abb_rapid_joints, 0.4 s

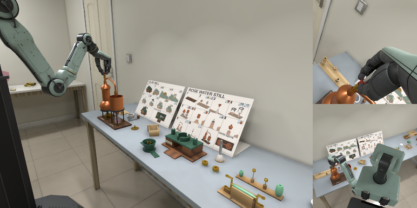R joints -61 20 126 1 -101 2, 322 493 355, 3 12 -99, 49 86 12, 7, tips 19 41 148, 31 67 150, 8 66 150, -13 52 68. Torso joints 724. Base. Camera 809 -779 486, -9 96 -27, 100 9 -1
MoveAbsJ [-61.3,19.7,125.7,0.8,-101.4,1.9], vmax, fine, tool0;
g_MoveTo 6.6;
Set_thumb [18.9,40.7,148.2];
Set_index [30.9,67.2,149.9];
Set_middle [7.6,65.6,150.1];
Set_ring [-13.4,52.1,67.9];
Set_torso [724.1];
Set_base [0.0,0.0,0.0];

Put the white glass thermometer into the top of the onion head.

MoveAbsJ [-61.3,19.4,125.5,0.8,-100.9,1.9], vmax, fine, tool0;
g_MoveTo 0.0;
Set_thumb [18.4,47.2,147.3];
Set_index [30.3,64.5,149.0];
Set_middle [7.4,62.6,148.9];
Set_ring [-13.4,51.6,67.3];
Set_base [-0.2,0.0,0.0];
